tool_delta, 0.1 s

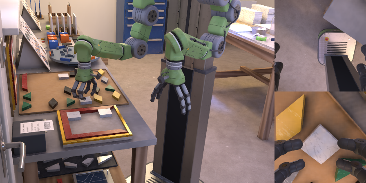R -219 652 1410, 0 100 0, -44 0 -90, 50, tips 18 -33 132, 18 33 132, -18 33 132, -18 -33 132. L 156 545 1153, 0 100 0, -76 0 65, 126, tips 18 74 147, 18 -74 147, -18 -74 147, -18 74 147. Base. Camera 682, 2 40 92, 100 -5 0

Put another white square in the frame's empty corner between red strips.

R500500502500500500499t500500500i500500500m500500500r500500500 L500500500500500500500 B500500500
